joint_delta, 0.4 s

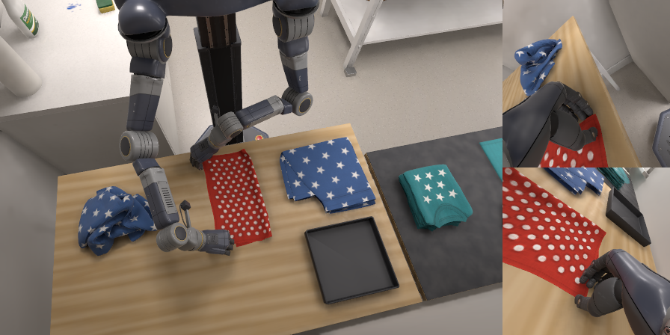R joints 23 55 -54 41 79 -74 -81, 589 -141 815, 0 0 -100, 14 99 0, 19, tips 15 28 125, 21 62 126, 4 62 125, -13 62 122, -28 65 109. L joints 9 18 -74 97 29 -66 -18, 264 -144 815, 0 0 -100, -9 100 0, 21, tips 15 -28 124, 21 -64 126, 4 -63 125, -12 -65 121, -28 -64 110. Torso joints 609. Base. Camera 781 -87 1852, -39 10 -92, 22 97 1

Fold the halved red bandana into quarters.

R499499499494499502497482t500510499i500489499m500492500r500490500l500492500 L501499499497500501497485t500493500i500510499m500508500r500507500l500510500 B500500500
